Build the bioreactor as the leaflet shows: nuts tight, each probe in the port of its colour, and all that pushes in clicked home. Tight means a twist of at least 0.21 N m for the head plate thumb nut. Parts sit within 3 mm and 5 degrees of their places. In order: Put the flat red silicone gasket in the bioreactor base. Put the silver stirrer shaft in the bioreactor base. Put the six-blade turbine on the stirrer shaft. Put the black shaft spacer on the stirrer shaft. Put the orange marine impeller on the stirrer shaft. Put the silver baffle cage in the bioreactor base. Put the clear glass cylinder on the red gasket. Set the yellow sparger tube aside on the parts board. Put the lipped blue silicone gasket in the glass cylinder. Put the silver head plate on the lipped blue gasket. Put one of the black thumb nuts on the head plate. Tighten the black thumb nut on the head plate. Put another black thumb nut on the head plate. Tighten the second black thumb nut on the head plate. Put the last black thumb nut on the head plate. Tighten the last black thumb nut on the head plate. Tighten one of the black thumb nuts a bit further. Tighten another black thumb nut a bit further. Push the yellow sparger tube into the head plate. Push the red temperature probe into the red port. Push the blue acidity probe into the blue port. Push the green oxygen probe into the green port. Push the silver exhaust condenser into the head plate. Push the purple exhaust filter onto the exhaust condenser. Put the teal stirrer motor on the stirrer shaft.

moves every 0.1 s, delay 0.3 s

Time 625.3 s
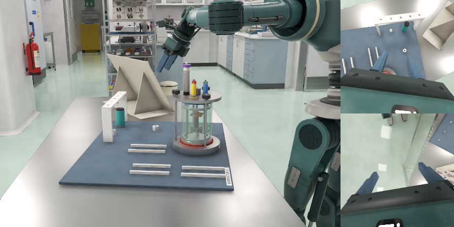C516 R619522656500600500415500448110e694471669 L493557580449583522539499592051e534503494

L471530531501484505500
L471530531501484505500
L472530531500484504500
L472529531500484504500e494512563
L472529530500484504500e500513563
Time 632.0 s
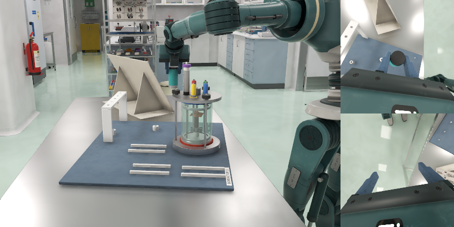C516 R619522656500600500415500448110e694471669 L509555594502573568600501497036e539505489

L518484490500519500500
L517484490500519500500
L517485490500519500500
L516484490500519500500
L515485489500518500500
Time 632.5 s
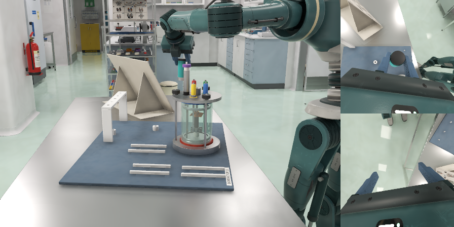C516 R619522656500600500415500448110e694471669 L519546588527573563591502459036e540507488

L514486488500518500500
L512489487500517500500
L509491486500516500500
L507493485500516500500
L506494483500516500500
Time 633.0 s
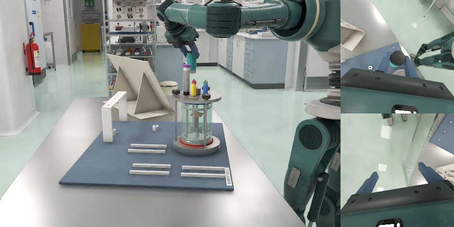C516 R619522656500600500415500448110e694471669 L527539583544573552575502434036e538506490

L505496481499517500500
L503497480499516500500
L501498487500510500500
L500499495
hold
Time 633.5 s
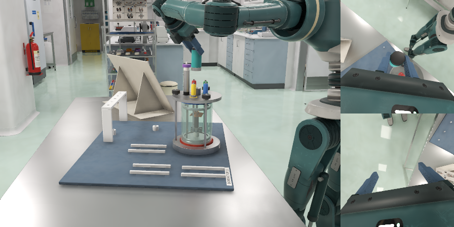C516 R619521656500600500415500448110e694471669 L530536574557574536551502414036e537505491

L500500500500500500500
hold
L500500498500501500500
L500499489500508500500
L500499480500515500500
L500499475500518500500e499503502
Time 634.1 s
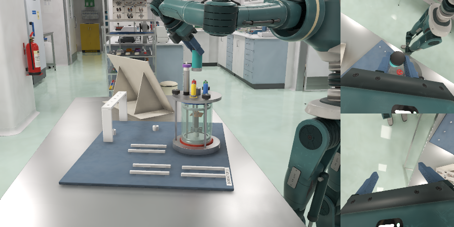C516 R619521656500600500415500448110e694471669 L530536571559574532545503411036e537505491

L500499474500518500500
L500499474500518500500
L500500476500518500500
L499501479499516500500
L499504482499513500500e499494499
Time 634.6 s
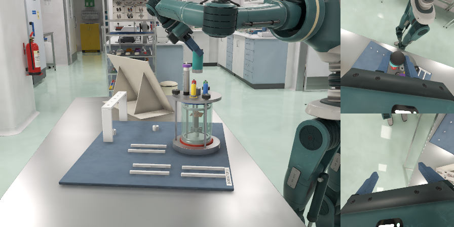C516 R619521656500600500415500448110e694471669 L530536557566574511513503401036e537506491

L499514486500510500500e501494498
L500523489500508500500
L500523494
L500518498
L500510500500500500500
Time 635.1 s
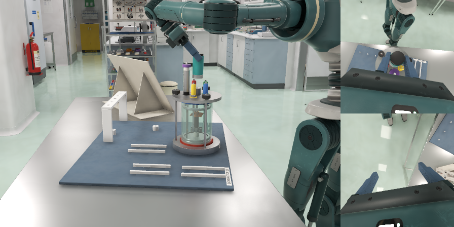C516 R619522656500600500415500448110e694471669 L530542550566575498494502400036e537504491

hold
hold
hold
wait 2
L500500500
hold
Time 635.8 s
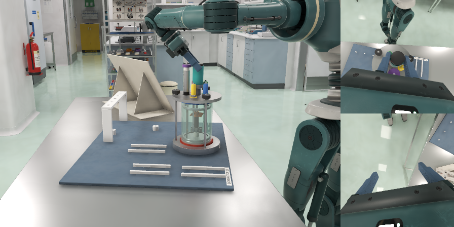C516 R619521656500600500415500448110e694471669 L530548549566575497493503400036e537504491

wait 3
L499499501499500499500
hold
L499500501499500499500
L499501501
L499502501499500499500
L499503501
